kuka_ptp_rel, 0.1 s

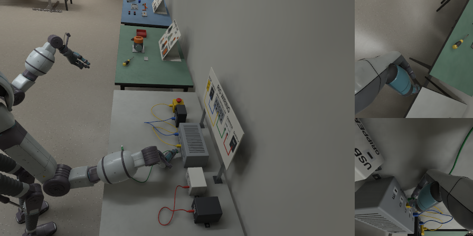R joints 37 18 23 89 42 -77 149, 798 -497 850, 96 25 -13, -17 13 -98, 0, tips 23 45 153, 25 70 155, 9 56 78. L joints 31 23 23 115 41 -100 119, 668 432 967, 67 -64 -37, 0 -50 86, 10, tips 22 -36 153, 23 -80 155, 9 -54 93. Torso joints 493. Base. Camera 168 -1133 1885, 52 55 -65, 79 -60 14

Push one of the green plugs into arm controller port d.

R: SET_thumb({thumb_x 0.0, thumb_y -2.5, thumb_z 1.0})
R: SET_index({index_x -0.5, index_y 2.5, index_z 1.0})
L: GRIP(10.5)
